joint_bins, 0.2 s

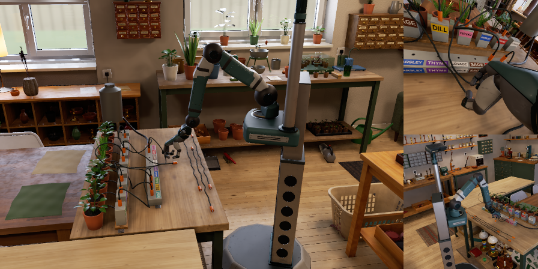R joints -15 46 124 -23 35, 517 154 39, -6 34 -94, 96 -22 -15, 7, tips 17 31 106, 18 63 108, 6 43 74. Torso joints 715. Base. Camera -10 1789 909, 20 -90 -39, -98 -22 1

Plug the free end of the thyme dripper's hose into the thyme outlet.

129 134 128 118 138 19 128 128 128 128 128 128 128 128 128 128 128 128 128
